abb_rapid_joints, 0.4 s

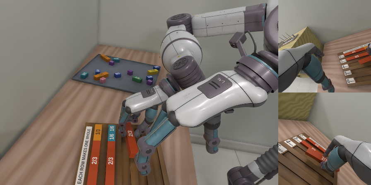R joints 90 38 -87 118 21 -78 82, 692 -14 85, 18 2 -98, 98 6 18, 9, tips 22 38 153, 23 80 155, 9 55 82. L joints 83 57 -51 128 48 -97 66, 650 233 262, 0 0 -100, -98 -18 0, 119, tips 22 14 152, 30 -130 154, 6 -130 154. Torso joints 468. Base. Camera 799 489 543, -19 -84 -51, -98 15 13
T_ROB_R: MoveAbsJ [89.9,37.7,-86.8,117.7,20.9,-78.5,81.9], vmax, fine, tool0;
T_ROB_R: g_MoveTo 8.8;
T_ROB_R: Set_thumb [22.0,38.2,153.1];
T_ROB_R: Set_index [23.2,79.7,154.5];
T_ROB_R: Set_middle [8.8,55.3,81.6];
T_ROB_L: MoveAbsJ [82.8,56.6,-51.1,128.0,47.9,-96.5,66.4], vmax, fine, tool0;
T_ROB_L: g_MoveTo 119.0;
T_ROB_L: Set_thumb [21.6,13.6,151.9];
T_ROB_L: Set_index [29.9,-129.6,153.6];
T_ROB_L: Set_middle [5.8,-130.2,154.5];
Set_torso [468.0];
Set_base [0.0,0.0,0.0];

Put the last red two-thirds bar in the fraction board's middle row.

T_ROB_R: MoveAbsJ [87.9,27.2,-87.7,111.2,15.2,-87.5,88.6], vmax, fine, tool0;
T_ROB_R: g_MoveTo 0.0;
T_ROB_R: Set_thumb [22.9,43.2,152.1];
T_ROB_R: Set_index [23.5,75.6,153.5];
T_ROB_R: Set_middle [8.8,55.3,81.4];
T_ROB_L: MoveAbsJ [82.7,56.6,-51.1,128.0,47.9,-96.4,66.5], vmax, fine, tool0;
Set_torso [468.8];
